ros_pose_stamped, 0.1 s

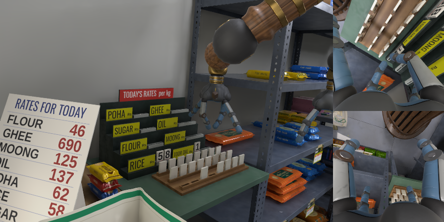R 399 79 180, 0 0 -100, 0 100 0, 195, tips 0 -110 179, 109 0 179, 0 109 179, -109 0 179. L 630 433 163, 0 0 -100, -39 92 0, 16, tips 0 18 179, 146 0 157, 0 -18 179, -145 0 159. Base. Camera -397 847 436, 96 -20 -20, -19 -98 7
right_pose: {position: {x: 0.3993, y: 0.0791, z: 0.1805}, orientation: {x: 0.000, y: -1.000, z: 0.001, w: 0.001}}
right_gripper: {position: 0.1954}
right_thumb: {thumb_x: 0.0000, thumb_y: -0.1096, thumb_z: 0.1789}
right_index: {index_x: 0.1094, index_y: 0.0000, index_z: 0.1790}
right_middle: {middle_x: 0.0000, middle_y: 0.1094, middle_z: 0.1790}
right_ring: {ring_x: -0.1094, ring_y: 0.0000, ring_z: 0.1790}
left_pose: {position: {x: 0.6298, y: 0.4335, z: 0.1633}, orientation: {x: 0.199, y: -0.980, z: 0.000, w: 0.002}}
left_gripper: {position: 0.0161}
left_thumb: {thumb_x: 0.0000, thumb_y: 0.0178, thumb_z: 0.1788}
left_index: {index_x: 0.1459, index_y: 0.0000, index_z: 0.1574}
left_middle: {middle_x: -0.0001, middle_y: -0.0179, middle_z: 0.1788}
left_ring: {ring_x: -0.1445, ring_y: 0.0000, ring_z: 0.1590}
base: {forward: 0.0000, left: 0.0000, turn_left: 0.000}

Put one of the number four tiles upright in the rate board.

right_pose: {position: {x: 0.3994, y: 0.0790, z: 0.1805}, orientation: {x: 0.000, y: -1.000, z: 0.001, w: 0.000}}
left_pose: {position: {x: 0.6281, y: 0.4304, z: 0.1519}, orientation: {x: 0.022, y: -1.000, z: 0.002, w: 0.004}}
left_gripper: {position: 0.0158}
left_thumb: {thumb_x: 0.0000, thumb_y: 0.0179, thumb_z: 0.1788}
left_index: {index_x: 0.1465, index_y: 0.0000, index_z: 0.1574}
left_middle: {middle_x: -0.0001, middle_y: -0.0180, middle_z: 0.1788}
left_ring: {ring_x: -0.1456, ring_y: 0.0000, ring_z: 0.1581}
base: {forward: 0.0000, left: -0.0001, turn_left: 0.000}
